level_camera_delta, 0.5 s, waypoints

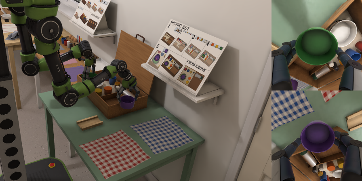R 29 872 1421, 0 100 0, -97 0 -23, 84, tips 0 -49 145, 12 52 146, -12 52 147. L -238 853 1651, 0 100 0, 29 0 96, 104, tips 0 61 146, 12 -60 147, -12 -61 147. Base. Camera 1027, 4 49 87, 100 -9 0

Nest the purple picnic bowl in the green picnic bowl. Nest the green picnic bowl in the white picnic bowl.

R476482500500497501485t500515499i500487500m500488500 L512507609500493500485t500487502i500510501m500511502 B500500500
